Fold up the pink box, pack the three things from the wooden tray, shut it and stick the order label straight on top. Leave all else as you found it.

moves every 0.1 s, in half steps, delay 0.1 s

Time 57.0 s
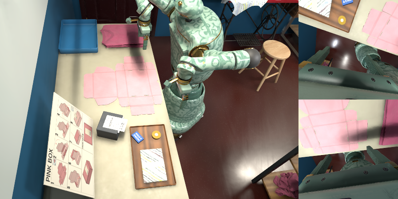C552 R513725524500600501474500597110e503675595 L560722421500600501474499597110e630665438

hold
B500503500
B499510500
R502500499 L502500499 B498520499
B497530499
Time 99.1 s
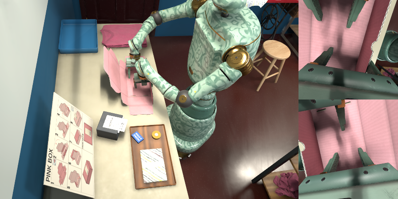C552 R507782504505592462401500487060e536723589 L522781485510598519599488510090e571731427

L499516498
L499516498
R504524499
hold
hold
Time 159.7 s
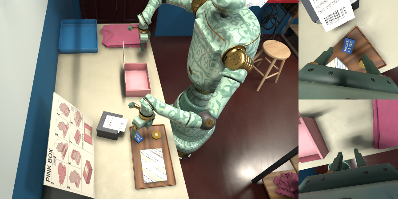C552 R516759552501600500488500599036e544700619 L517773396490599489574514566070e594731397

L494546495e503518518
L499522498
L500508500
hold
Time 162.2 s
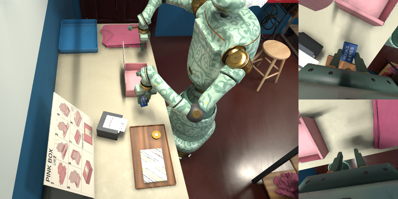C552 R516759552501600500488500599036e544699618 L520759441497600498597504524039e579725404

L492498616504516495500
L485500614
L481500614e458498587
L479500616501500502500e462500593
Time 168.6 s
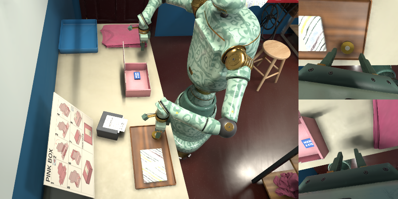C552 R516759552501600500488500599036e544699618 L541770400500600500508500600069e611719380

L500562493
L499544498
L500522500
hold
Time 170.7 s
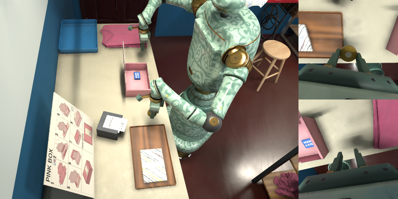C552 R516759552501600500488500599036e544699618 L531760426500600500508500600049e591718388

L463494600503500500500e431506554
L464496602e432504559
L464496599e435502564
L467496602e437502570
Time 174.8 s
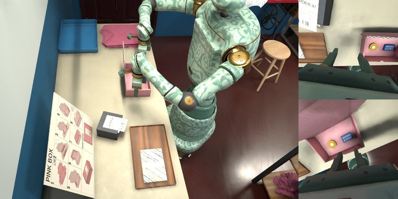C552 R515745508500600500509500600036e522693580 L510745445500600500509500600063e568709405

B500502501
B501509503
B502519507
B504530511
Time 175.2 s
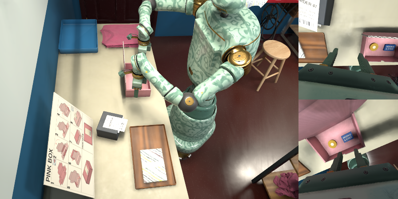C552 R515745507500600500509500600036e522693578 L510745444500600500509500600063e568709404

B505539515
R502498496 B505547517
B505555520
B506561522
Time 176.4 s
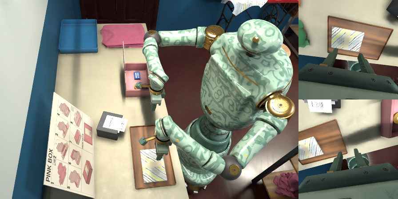C552 R534745415500600500490500600036e527693484 L540745352500600501490499600063e606709321

B505541515
B504532512
B502522508
B501511504
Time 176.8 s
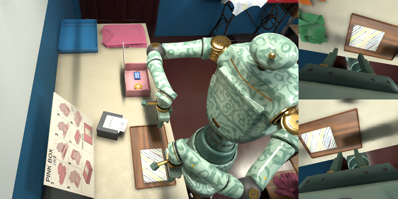C552 R540745395500600500486500599036e531693466 L549745332500600501486499599063e615709306

hold
hold
hold
hold
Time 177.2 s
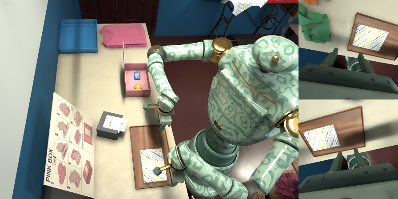C552 R541745393500600500486500599036e531693465 L550745331500600500486500599063e616709305

R500506497 L500506497500500500473
R489540496 L489538496
R478576491 L476576491
R472596486500502500500 L468598487
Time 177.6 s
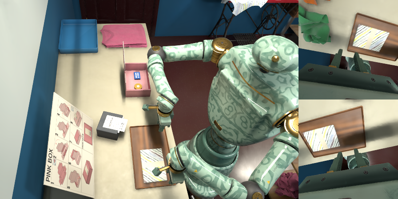C552 R540748393500600500486500599036e531695465 L549748330500600500486500599036e616711307

R471598484 L466602485498502501500
R472598486 L469600486
R476594488 L472594489
R484566492 L482570493
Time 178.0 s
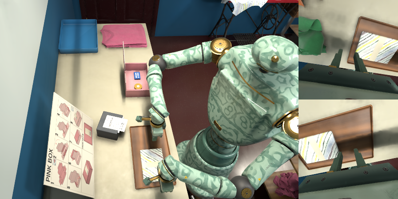C552 R533771390500600501487500599036e536711461 L542771327501600501487500599036e613722318

R494534495 L492538499
R499514498498502501500 L498518501
R502510499 L500514507500500503500
R500512500 L500510513
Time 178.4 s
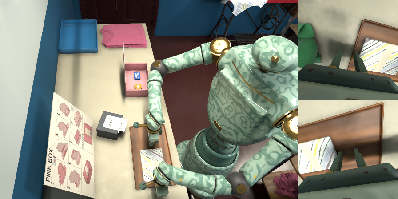C552 R532779389500600500487500599036e537714460 L541779327501600500487500599036e613724320

R502512499 L499506516
R502512499 L498506511
R502512499 L500510503
L502510499
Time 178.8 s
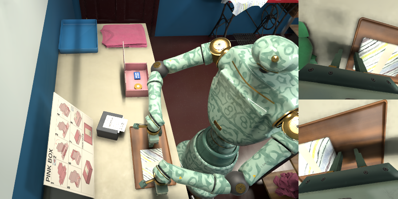C552 R532781389500600500487500599036e538715460 L540781329500600500487500599036e613725321

hold
R500498500
hold
hold
R502500496 L501498504
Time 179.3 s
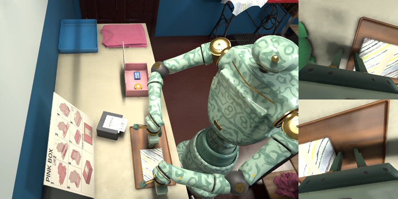C552 R532782389500600500487500599036e538715460 L540782329500600500487500599036e613725321

R502500493 L499498508
R503498490 L500500510
R501498492 L500500510
R501500492 L500500510
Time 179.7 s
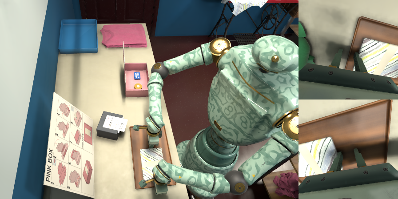C552 R532782387500600500487500599036e538716458 L540782330500600500487500599035e612726322

R503500490 L500500513
L498500511
hold
R502500496
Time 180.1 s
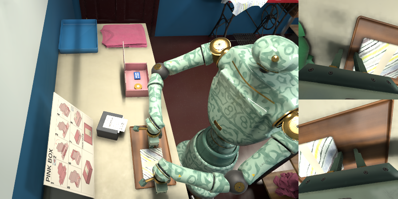C552 R532782386500600501487499599035e538715457 L540782331500600499487501599034e612726322

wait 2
R502498496 L499498508
R502496493 L499496508
R502490493 L499490508
R502482493 L500482510
R504466495 L500468510
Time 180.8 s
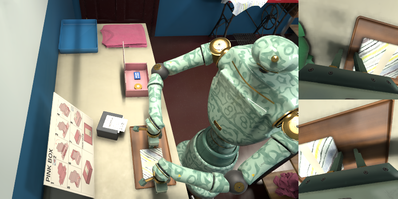C552 R532781386500600501487499599035e538715457 L540781331500600499487501599034e612725322

R505450494 L500452510
R504440495 L500440510
R504436495 L500436510
R504438495 L500436510
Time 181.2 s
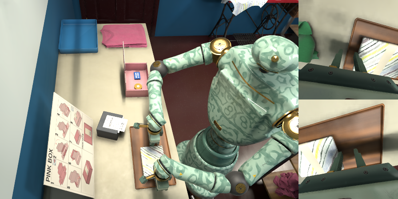C552 R532771386500600501487499599035e535709458 L540772331500600499487501599034e611722319

R504438495 L500436510
R504436495 L500438510
R504436495 L500438510
R505448494 L500450510
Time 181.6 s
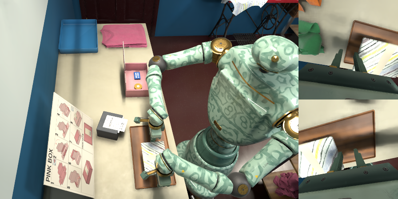C552 R532761386500600501487499599035e533703458 L540761332500600499487501599034e610718317

L500472510
R504492495
L499496508
hold
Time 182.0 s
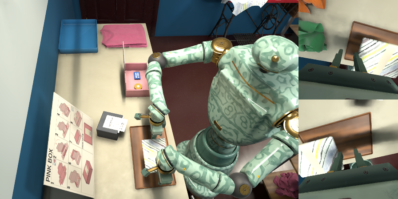C552 R532754386500600501487499599035e532699458 L540755332500600499487501599034e609714315

R504496495
B499497500
B498493500
B496488500
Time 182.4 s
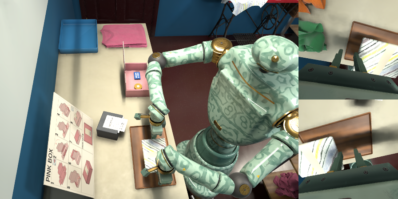C552 R532754387500600501487499599035e532699459 L540755332500600499487501599034e609714316

B494482499
B492477499
B491473500
B490468500
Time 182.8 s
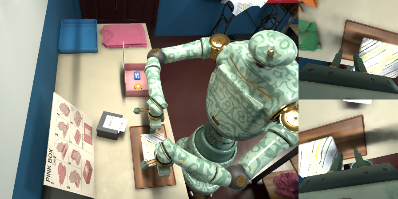C552 R531754395500600501488499599035e531699465 L539754340500600499487501599034e608714323

B488463500
B486460499
B485456499
B484452499
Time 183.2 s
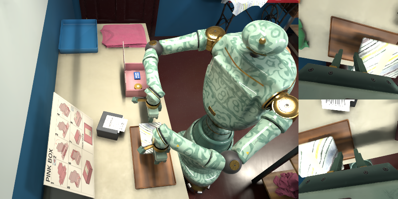C552 R528754414500600501488499599035e528699486 L535754359500600499487501599034e604714343

B484449499
B483448499
B482446499
B481444499
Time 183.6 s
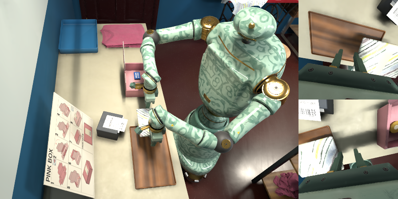C552 R524754433500600501488499599035e525699502 L532754379500600499487501599034e601714359

B481443499
B481442499
B481442499
B481442499
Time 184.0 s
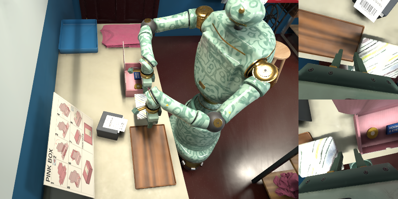C552 R520754462500600501488499599035e520699534 L527754407500600499488501599034e596714391

B481444499
B482445499
B483448499
B484450499
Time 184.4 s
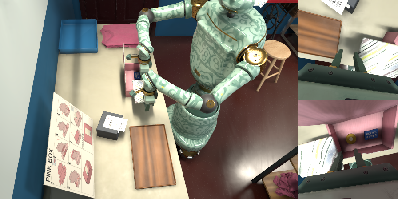C552 R516754486500600501489499599035e517699558 L523754432500600499488501599034e592714414

B484452499
B485456499
B486460499
B488463500
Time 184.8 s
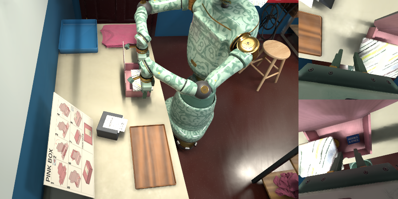C552 R513754506500600501489499599035e514699578 L520754451500600499488501599034e589714434

B490468500
L499498508 B491473500
B492478499
B494482499
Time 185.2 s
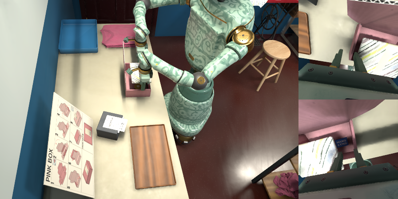C552 R511754517500600501489499599035e512699588 L518754463500600499488501599034e587714444

B496487500
B498492500
hold
hold
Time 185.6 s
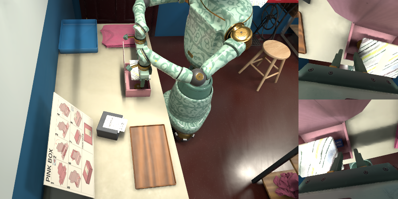C552 R510754522500600501489499599035e511699594 L517754468500600499488501599034e586714450

hold
hold
hold
R499502496 L497502510
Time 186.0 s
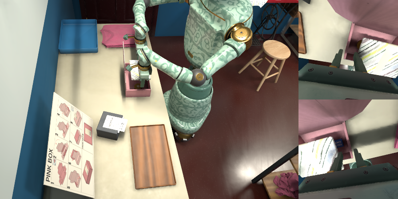C552 R510754522500600501489499599035e511699594 L517754468500600499488501599034e586714450

R492516493 L489516508
R486528491 L479528508503502500500
R483534490 L474532509
R484536492 L480536510
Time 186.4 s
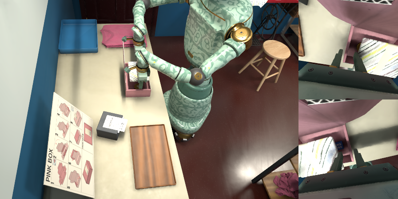C552 R507760522500600501489499599034e512702593 L514760467500600499489501599034e584715454

R494544492 L490546510
R500552493 L496554511
R504558492 L498558511
R504554492 L498554511
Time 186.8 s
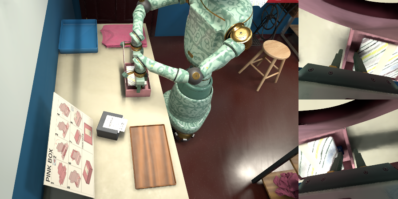C552 R506770522500600501489499599034e514708592 L513770467501600499489501599034e584719457

R504542492 L498544511
R504530492 L498532514
R504520492 L498520514
R504512492 L500512513
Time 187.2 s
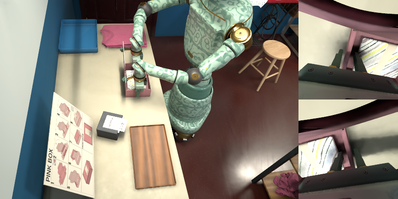C552 R506778522500600502489498599034e516712592 L513778467500600498489502599034e585722459

R504504492
L498500511
hold
hold
R504496505 L500498500
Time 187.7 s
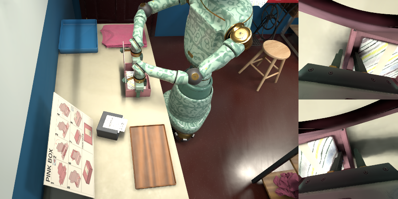C552 R506779522500600501489498599034e516713592 L513779467500600498489502599034e585722460

R502490513 L501494492
R503456518497496500500 L503476488503504500500
R508416517497488500500 L504454489503506500500
R511396514497478500500 L506444491503506500500
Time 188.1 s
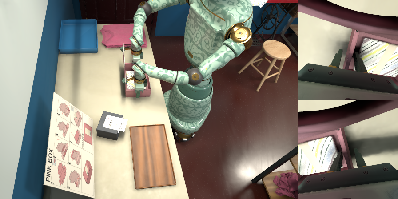C552 R506773524500600500487500599036e514708596 L513776466500600500491500600036e585721457

R514402512497472500500 L507442492501506502500
R509428516497466500500 L508442494500510500500
R501454522496464501500 L509444496502512499500
R493470528494464502500 L513450498502516499500
